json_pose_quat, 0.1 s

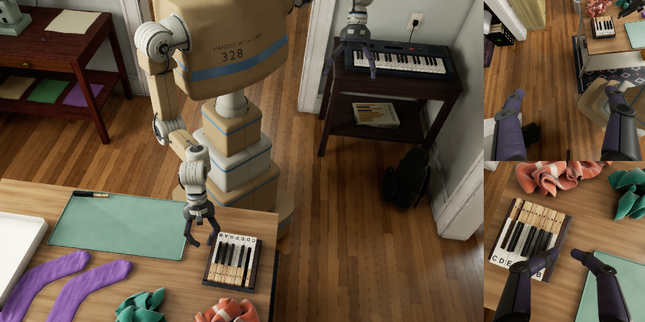R 410 -399 91, 39 -19 -90, -50 -87 -3, 18, tips 0 -17 146, 0 18 146. L 339 234 400, 42 -40 -82, -74 -67 -5, 126, tips 0 75 146, 0 -74 147. Base. Camera 946 -661 1149, -52 40 -76, 60 80 0
{"right": {"position": [0.410, -0.399, 0.091], "rotation": [0.044, 0.942, -0.253, 0.217], "gripper": 0.018, "thumb": [0.000, -0.017, 0.146], "index": [0.000, 0.018, 0.146]}, "left": {"position": [0.339, 0.234, 0.400], "rotation": [0.102, 0.869, -0.391, 0.286], "gripper": 0.126, "thumb": [0.000, 0.075, 0.146], "index": [0.000, -0.074, 0.147]}, "base": [0.000, 0.000, 0.000]}

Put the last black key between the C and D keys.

{"right": {"position": [0.365, -0.433, 0.092], "rotation": [0.041, 0.960, -0.184, 0.206]}, "left": {"rotation": [0.103, 0.869, -0.391, 0.286]}}
